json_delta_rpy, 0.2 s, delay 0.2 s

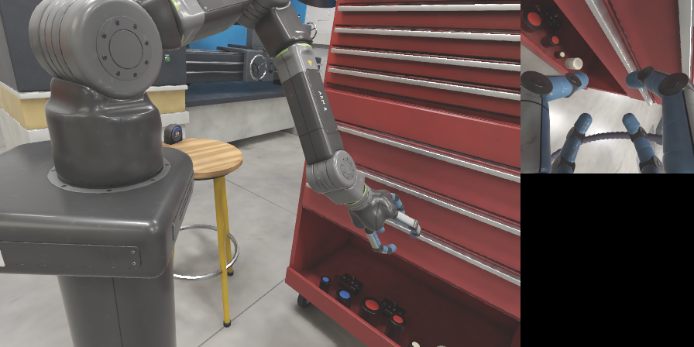R 169 -556 661, 19 -77 -62, -76 -51 40, 63, tips 0 -40 146, 39 0 147, 0 39 147, -39 0 147. Camera -409 -186 1035, 92 -7 -40, -4 -100 8

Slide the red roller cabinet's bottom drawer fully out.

{"arm": {"position": {"x": 10.1, "y": -4.1, "z": -9.4}, "rotation": {"roll": -5.3, "pitch": -1.1, "yaw": 6.0}}}
